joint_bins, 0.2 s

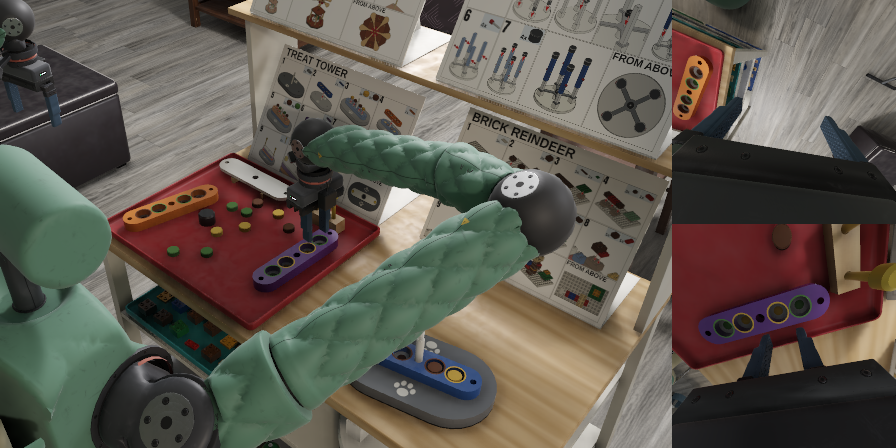R joints 123 37 -115 119 -69 75 -2, 639 -84 85, -1 -1 -100, 97 -26 0, 35. L joints 122 87 -92 119 107 -115 36, 517 552 226, 0 0 -100, 0 100 0, 110. Torso joints 453. Camera -339 -710 989, 68 40 -61, 52 -86 1

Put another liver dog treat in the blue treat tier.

122 110 130 114 128 124 137 80 128 128 128 128 128 128 128 255 128
